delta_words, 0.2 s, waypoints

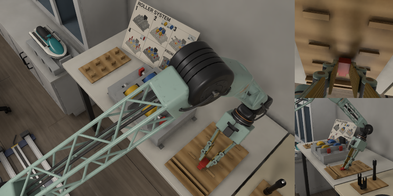R 292 1059 404, -43 82 -39, 67 0 -75, 29. Camera 1092, 2 82 57, 100 -2 0

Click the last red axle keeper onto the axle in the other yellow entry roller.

R left 3 up 24 away 12 tipnear 2 cw 2 tipright 2 close 10
